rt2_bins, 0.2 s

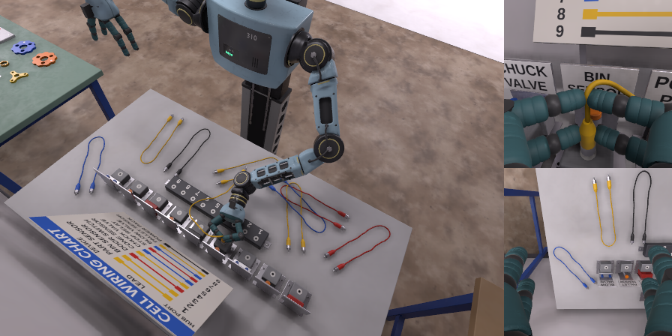R 352 -318 421, 0 0 -100, 0 100 0, 112, tips 19 -66 131, 19 66 131, -19 66 131, -19 -66 131. L 606 244 76, 97 20 -13, 20 -98 -2, 0, tips 19 6 108, 19 -9 108, -19 -12 108, -19 12 108. Base. Camera 807 419 930, -49 -24 -84, -52 85 6

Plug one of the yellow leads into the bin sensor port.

0 128 128 128 128 128 128 0 128 128 128 128 128 128 128 128 128 128 128 128 128 128 125 128 129 128 254 128 128 128 128 128 128 128 128 128 128 128 128 128 128 128
